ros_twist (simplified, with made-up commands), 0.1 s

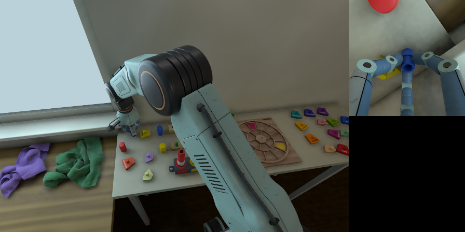R 558 116 36, 5 -2 -100, 100 -6 5, 19, tips 0 -16 147, 16 10 147, -15 9 147. Base. Camera 44 173 661, 59 -32 -74, -47 -88 0

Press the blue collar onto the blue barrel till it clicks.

twist: {linear: {x: 0.000, y: 0.000, z: 0.000}, angular: {x: 0.00, y: 0.00, z: 0.00}}
gripper: {position: 0.003}
thumb: {thumb_x: 0.000, thumb_y: -0.002, thumb_z: -0.017}
index: {index_x: -0.014, index_y: -0.002, index_z: -0.027}
middle: {middle_x: 0.015, middle_y: -0.001, middle_z: -0.027}
cmd_vel: {linear: {x: 0.000, y: 0.000}, angular: {z: 0.00}}
